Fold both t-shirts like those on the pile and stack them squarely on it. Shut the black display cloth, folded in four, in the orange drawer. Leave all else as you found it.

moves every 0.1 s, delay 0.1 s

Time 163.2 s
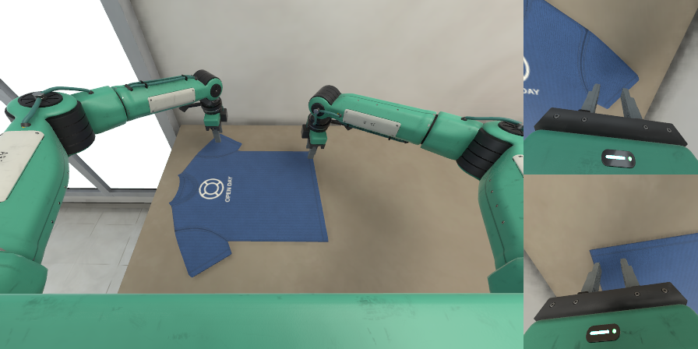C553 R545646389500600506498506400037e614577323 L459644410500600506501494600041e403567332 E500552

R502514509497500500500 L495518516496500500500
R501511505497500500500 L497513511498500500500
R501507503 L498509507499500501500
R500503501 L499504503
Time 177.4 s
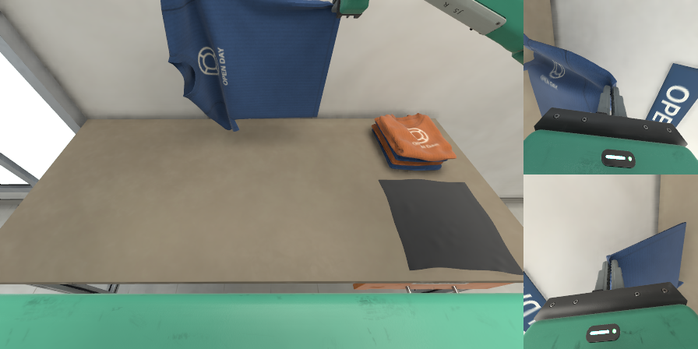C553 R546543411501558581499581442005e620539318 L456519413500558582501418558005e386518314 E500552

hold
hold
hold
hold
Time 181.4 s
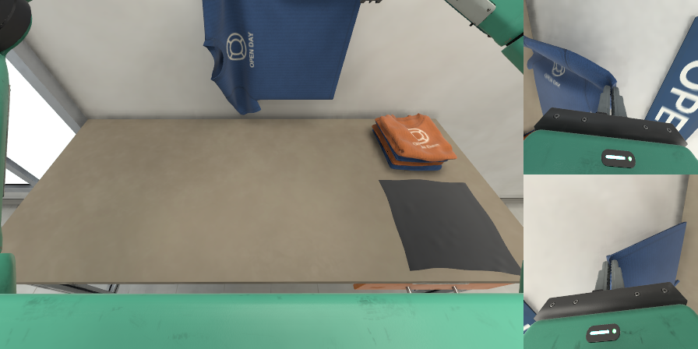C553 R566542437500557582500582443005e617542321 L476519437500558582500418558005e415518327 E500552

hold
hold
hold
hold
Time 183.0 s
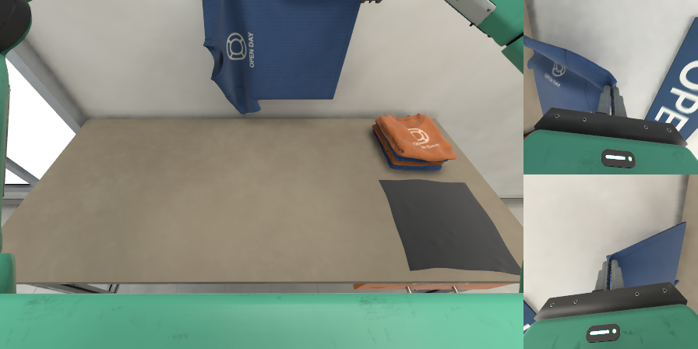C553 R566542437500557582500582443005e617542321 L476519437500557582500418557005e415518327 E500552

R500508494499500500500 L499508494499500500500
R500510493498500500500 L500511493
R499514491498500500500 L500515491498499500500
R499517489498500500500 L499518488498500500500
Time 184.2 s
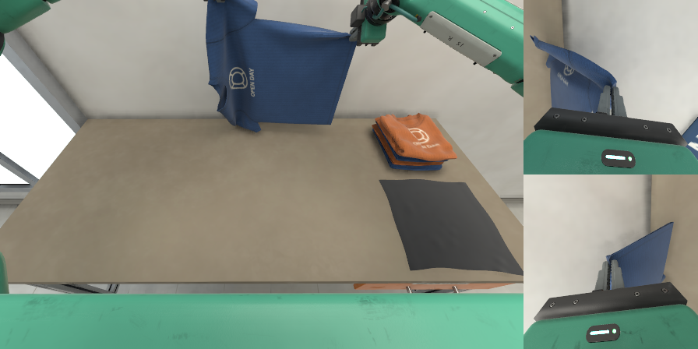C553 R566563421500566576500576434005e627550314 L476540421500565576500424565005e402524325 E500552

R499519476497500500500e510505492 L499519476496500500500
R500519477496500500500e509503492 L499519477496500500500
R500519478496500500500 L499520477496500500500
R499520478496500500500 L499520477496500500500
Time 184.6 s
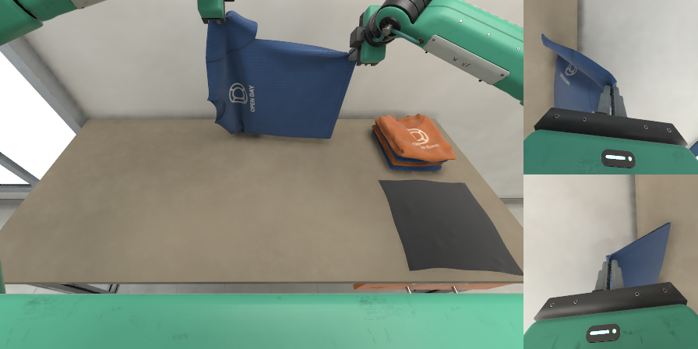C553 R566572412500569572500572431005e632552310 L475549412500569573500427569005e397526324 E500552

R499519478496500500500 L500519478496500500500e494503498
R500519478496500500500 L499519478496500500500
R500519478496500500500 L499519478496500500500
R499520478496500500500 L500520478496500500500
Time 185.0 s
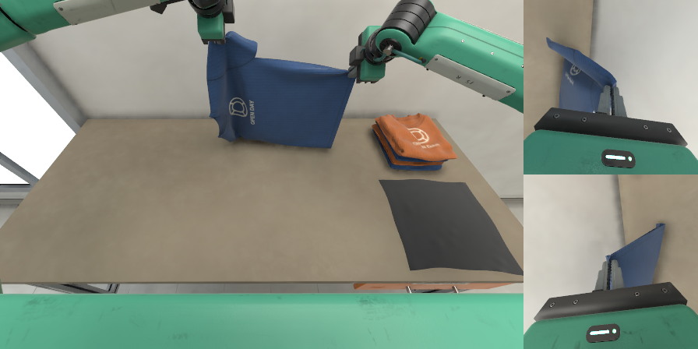C553 R566580403500573569500569427005e636555307 L475557403500573569500431573005e393528323 E500552

R499520478496500500500 L500520478496500500500
R500520478496500500500 L499520478496500500500
R500520478496500500500 L499520478496500500500
R499519479496500500500 L499520478496500500500
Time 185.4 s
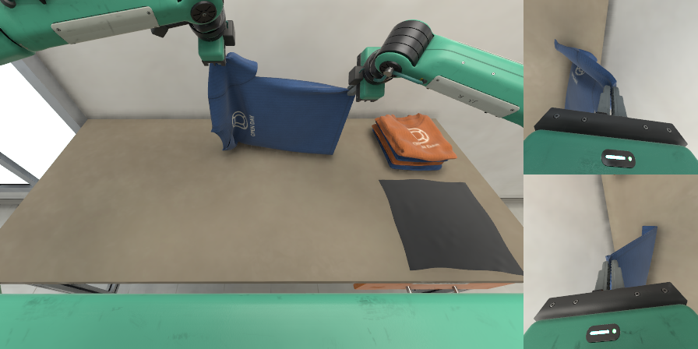C553 R566589394500576565500565424005e639558303 L476566394500576565500435576004e390531322 E500552

R499518481496500499500 L499518480496500500500
R499516483496500499500 L499516483497500500500
R499513485 L499513486497500500500e499502500
R500510488498500500500 L499510488
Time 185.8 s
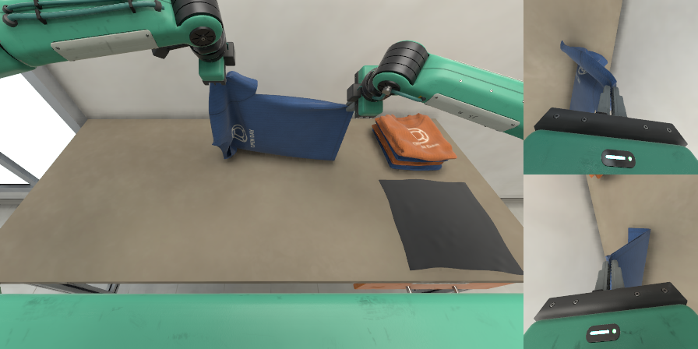C553 R566597387500580560500560420005e641560301 L476574387500579561500439579004e388534322 E500552

R500507491 L500506490498500500500
R500504493499500500500 L500505493
R499502496 L499502496
hold
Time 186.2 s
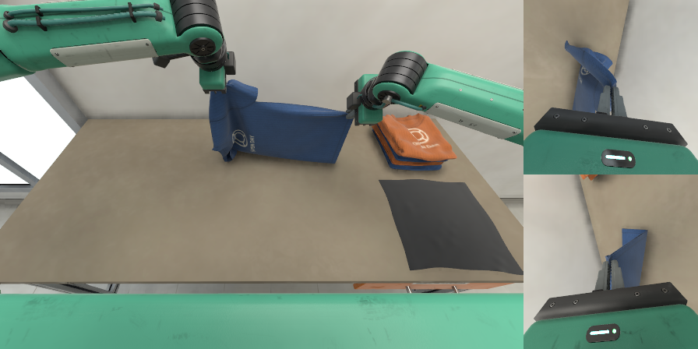C552 R566600384500581559500559419005e642561299 L476577384500581559500441581004e387534322 E500552

hold
hold
hold
hold
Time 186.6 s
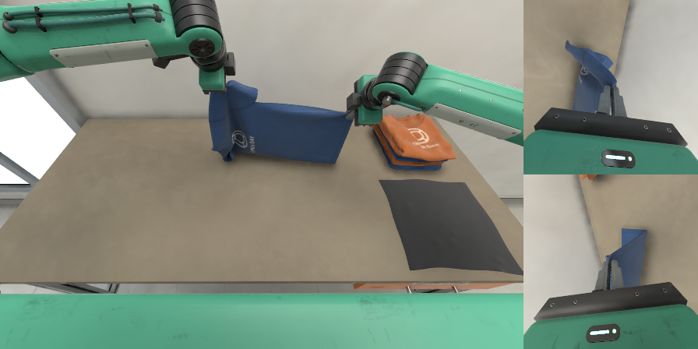C553 R566600384500581559500559419005e642562299 L475577384500581559500441581004e387534322 E500552

hold
hold
hold
hold
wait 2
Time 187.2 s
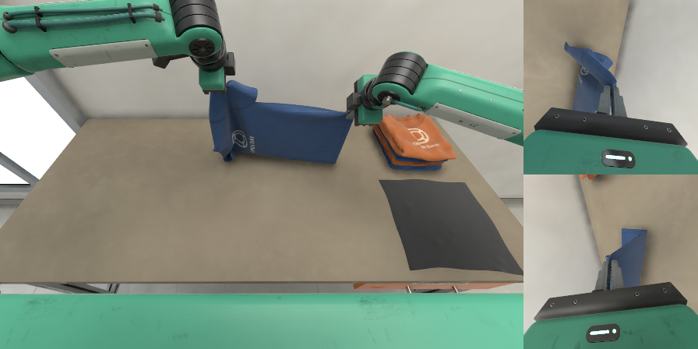C553 R566600384500581559500559419005e642562299 L475577384500581559500441581004e387534322 E500552

hold
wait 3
R498494500 L499496500
R497488502500499500500 L498492501500499499500
R496483505500498499500 L496489502501498499500
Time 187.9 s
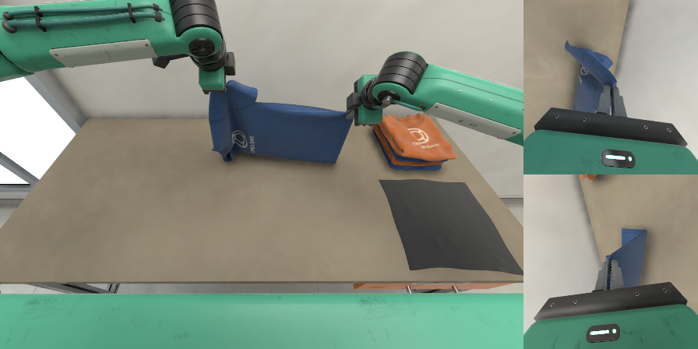C553 R566600384500581559500559419005e642561300 L475577384500581559500441581004e387534322 E500552

R496480506501498498500 L494487503501498499500
R495475508e491487510 L492483504501498498500
R493469510501498498500 L490479505501498497500
R489463513502497497500 L488475505502497497500
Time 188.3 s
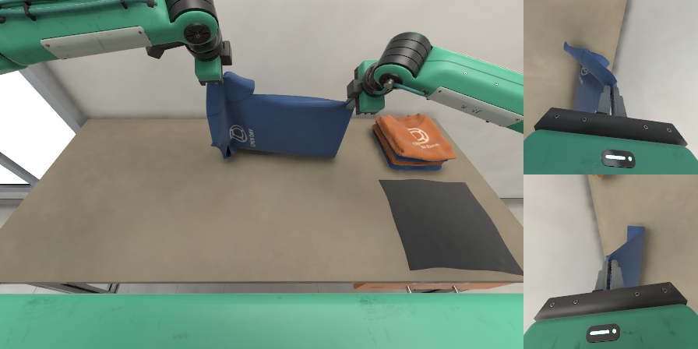C553 R564592387500580560503560420005e640558302 L473571385500580560497440580004e386532320 E500552

R487459515502497497500 L486473506502497497500
R485456516502497496500 L483472506502497497500
R484455516502496496500 L481473505502496497500
R482457517502496496500 L481476502502496497500e490493490
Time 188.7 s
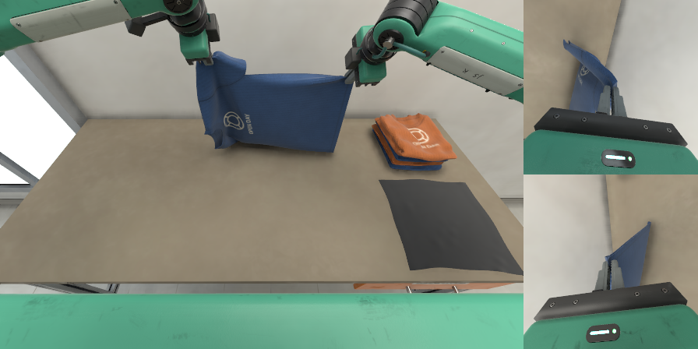C553 R559575393501579561509561421005e634550309 L468561388501579562491439579004e382530317 E500552

R481459517502496497500 L480478501502496496500
R479461516503496496500 L479481501502495496500
R478461516503495496500 L479484500502495496500
R475462517503494496500 L478485498502494496500
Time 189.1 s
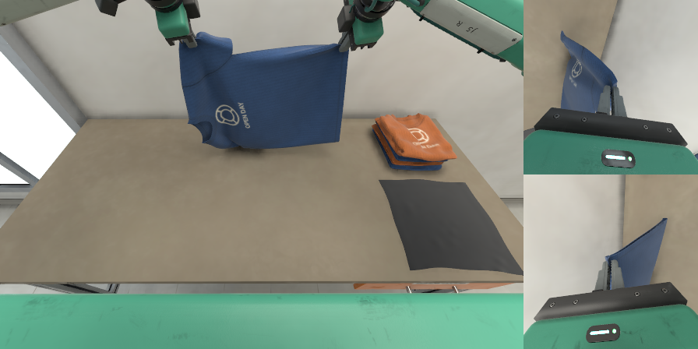C553 R552559401501577563517562424005e624542316 L460552390501577564483437576004e378528313 E500552

R474464516503493496500 L477486497502493496500
R471464516503493495500 L476486496503493496500
R470465516503493495500 L475487496503493496500
R467467516503493496500 L473488495503493495500e486501486
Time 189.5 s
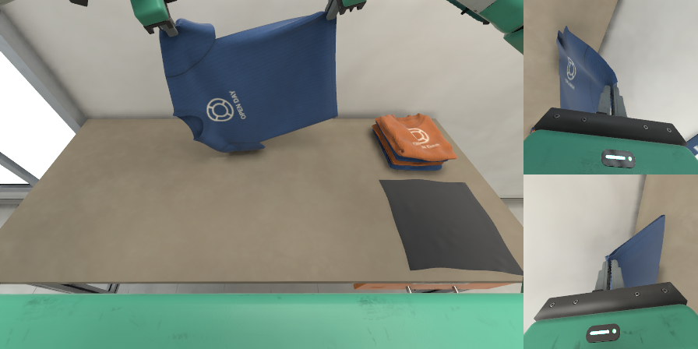C553 R541543409500575566528563428005e612534322 L450546389500575566472436572004e372529308 E500552

R465467516503494496500 L472489494502493495500
R463468515503494496500 L472489493502493496500
R460468515503493496500 L472490492502493496500
R459472515503493496500 L472492491503494496500
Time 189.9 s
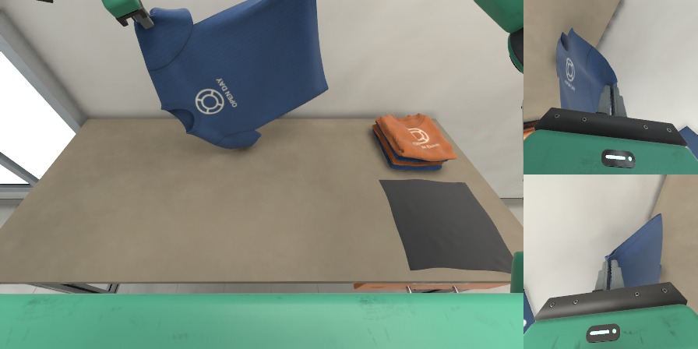C553 R526530416498573568539563433005e596526327 L439542387498573568461436566004e365530301 E500552

R460474514503494496500 L473493491502494496500
R463478511503494496500 L476494492502494497500
R468481509503495497500 L480495493502495497500
R475486507502496498500 L484497493501496498500
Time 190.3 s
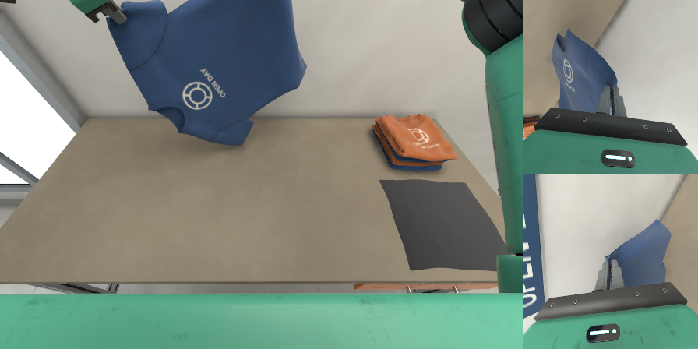C553 R509520422496571570549562439005e577519329 L427539384496571571451437561004e359533294 E500552

R481488505502497498500 L488498494501497499500e494501491
R485491503502498499500 L491498495501497499500
R488493502 L494497496
R494496501501499500500 L497498497
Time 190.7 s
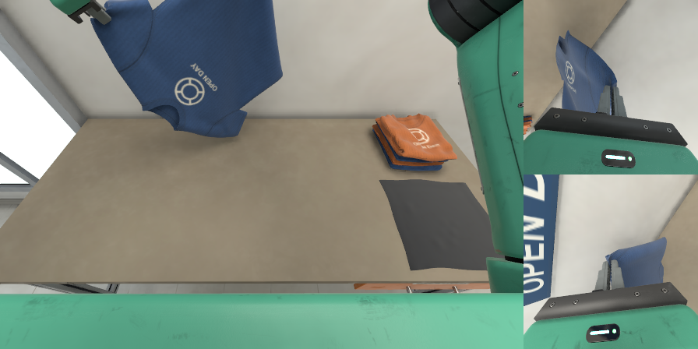C553 R500515426495570571553562443005e565516329 L421539382494570571447437557004e356534290 E500552

R499498499
hold
hold
hold
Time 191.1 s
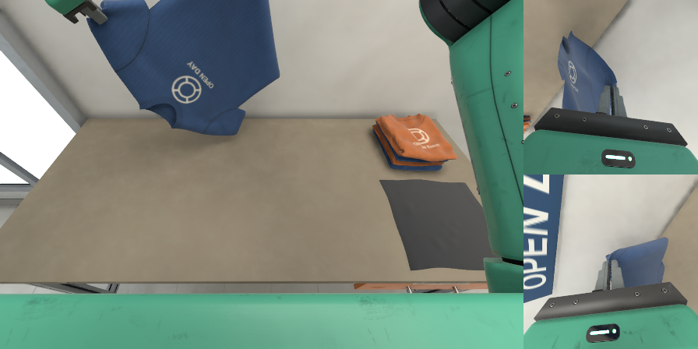C553 R498514426494570572554563444005e562515329 L420538382494570571446437557004e356534289 E500552

hold
R502499498
L502498499
R503499499
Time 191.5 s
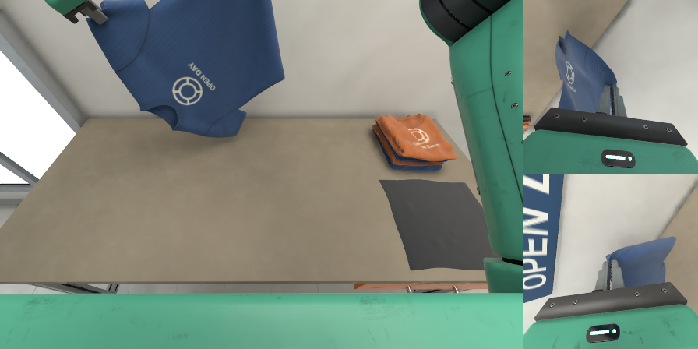C553 R498514426494569572554563444005e563515329 L420538382494570571446437557004e355534289 E500552

hold
hold
hold
hold
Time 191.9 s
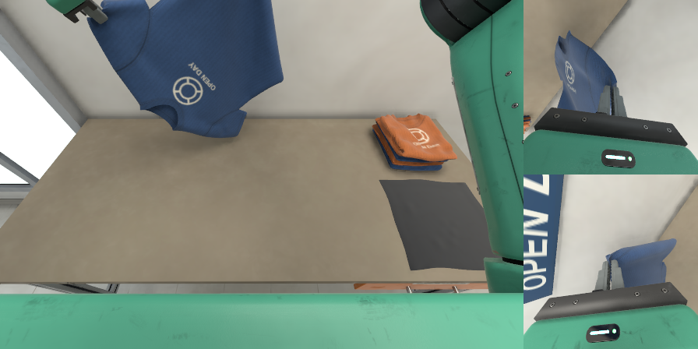C553 R498514426494570572554563444005e563516329 L420538382494570571446437557004e355534289 E500552

hold
hold
hold
hold
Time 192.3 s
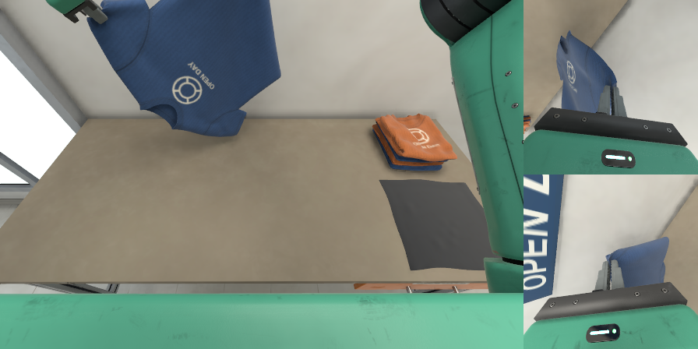C553 R498514426494570572554563444005e563516329 L420538382494570571446437557004e356534289 E500552

hold
hold
hold
hold
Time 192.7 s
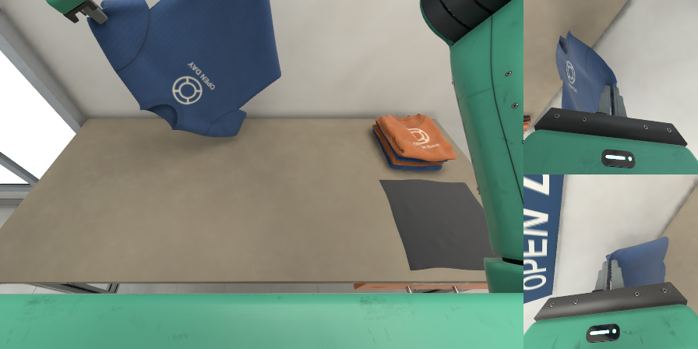C553 R498514426494570572554563444005e563516329 L420538382494570571446437557004e356534289 E500552

hold
hold
hold
hold
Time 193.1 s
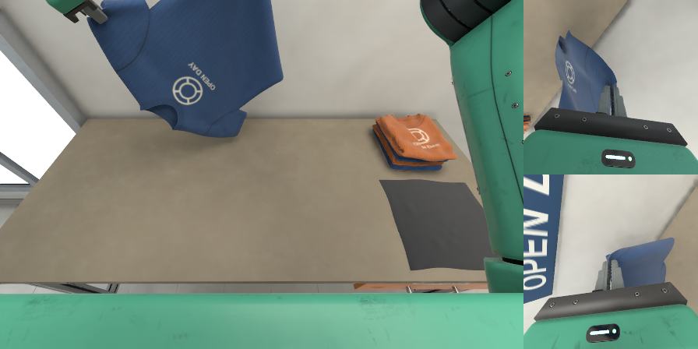C553 R498514426494570572554563444005e563516329 L420538382494570571446437557004e356534289 E500552

hold
hold
hold
hold
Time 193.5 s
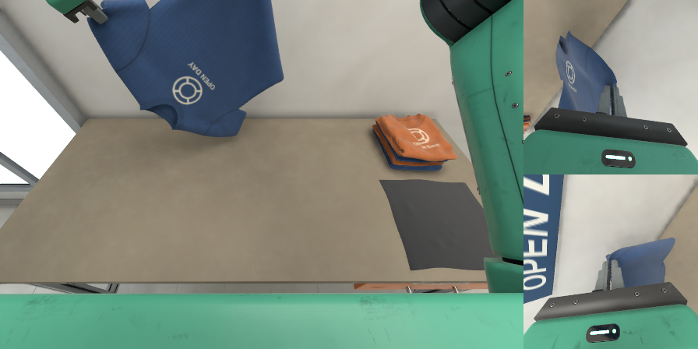C553 R498514426494570572554563444005e563516329 L420538382494570571446437557004e356534289 E500552

hold
hold
hold
hold
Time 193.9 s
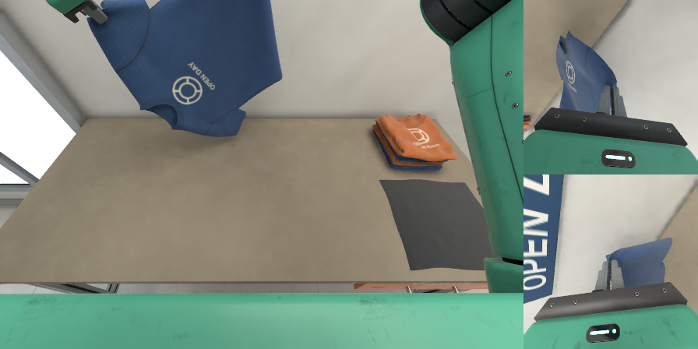C553 R498514426494570572554563444005e563516329 L420538382494570571446437557004e356534289 E500552

hold
hold
hold
hold
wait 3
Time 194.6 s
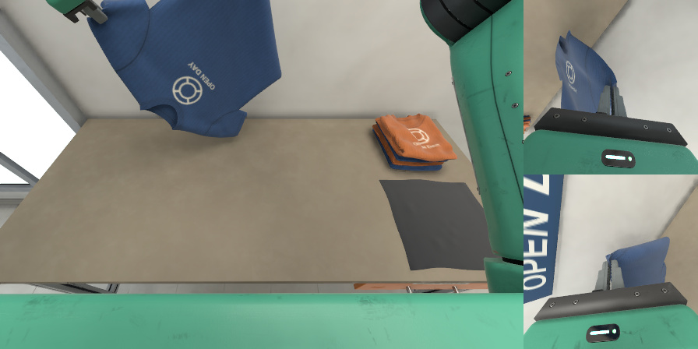C553 R498514426494570572554563444005e563516329 L420538382494570571446437557004e356534289 E500552

hold
hold
hold
hold
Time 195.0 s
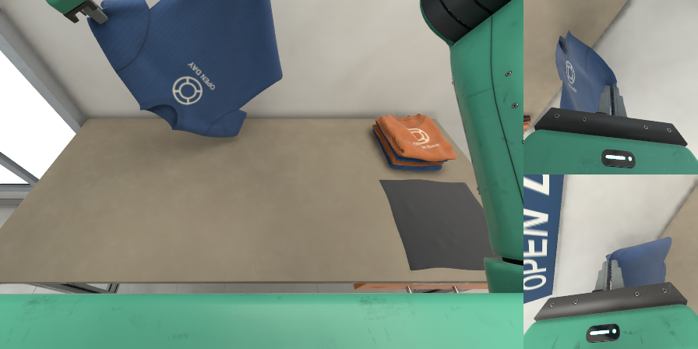C553 R498514426494570572554563444005e563516329 L420538382494570571446437557004e356534289 E500552

hold
hold
hold
hold
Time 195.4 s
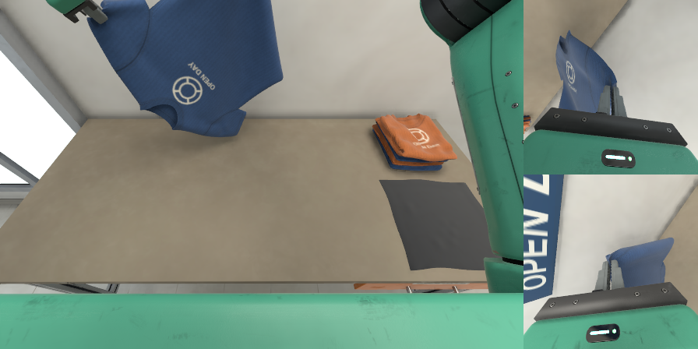C553 R498514426494570572554563444005e563516329 L420538382494570571446437557004e356534289 E500552

R500499500 L500500500
R498500502 L498501503
R497501504 L496501505500500499500
R496502506 L496501506
R496502508 L496502507501500500500
